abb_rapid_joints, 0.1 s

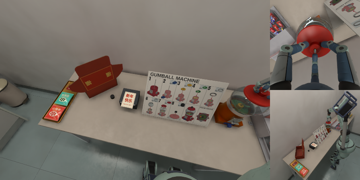R joints 33 26 79 4 68 -65, 460 -300 289, 0 0 -100, 87 50 0, 40, tips 0 -28 146, 24 14 146, -25 14 146. Torso joints 278. Base. Camera 42 225 736, 55 12 -83, 22 -98 0
MoveAbsJ [33.4,26.4,79.4,4.5,67.6,-64.6], vmax, fine, tool0;
g_MoveTo 40.4;
Set_thumb [0.0,-28.3,146.5];
Set_index [24.4,14.1,146.4];
Set_middle [-24.5,13.9,146.4];
Set_torso [277.5];
Set_base [0.0,0.0,0.0];

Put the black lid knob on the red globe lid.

MoveAbsJ [33.6,25.4,77.0,4.4,70.9,-64.5], vmax, fine, tool0;
g_MoveTo 43.7;
Set_thumb [0.0,-29.9,146.5];
Set_index [25.7,15.2,146.4];
Set_middle [-26.1,14.8,146.3];
Set_base [-0.2,0.0,0.0];
